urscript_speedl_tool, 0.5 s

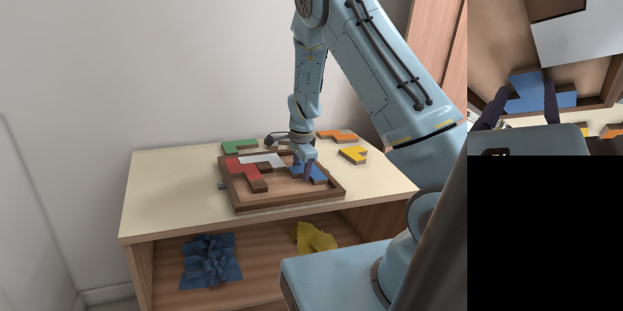R 194 453 742, 0 100 0, -23 0 97, 60. Base. Camera 486, 0 49 87, 100 0 0

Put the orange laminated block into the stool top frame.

speedl(in_tool([-0.057, 0.038, -0.084, 0.00, 0.00, 0.01]), a=5)
rq_move(43)
set_base([0.000, 0.000, 0.000])
